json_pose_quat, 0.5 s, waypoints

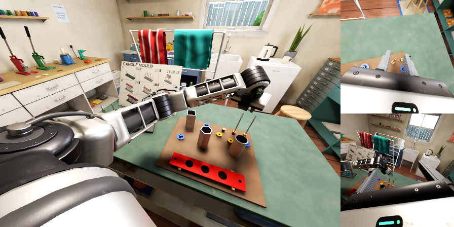R 394 -161 457, 74 66 -7, 63 -66 40, 110. L 633 80 176, 64 -4 -77, -7 -100 0, 36. Base. Head 41 38. Camera 105 57 460, 60 52 -61, 66 -75 0
{"right": {"position": [0.394, -0.161, 0.457], "rotation": [0.106, -0.615, -0.396, -0.674], "gripper": 0.110}, "left": {"position": [0.633, 0.080, 0.176], "rotation": [0.010, 0.939, -0.031, 0.343], "gripper": 0.036}, "base": [0.000, 0.000, 0.000], "head": [0.719, 0.656]}

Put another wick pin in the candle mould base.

{"left": {"position": [0.634, 0.080, 0.121], "rotation": [0.011, 0.939, -0.031, 0.343]}, "head": [0.717, 0.656]}
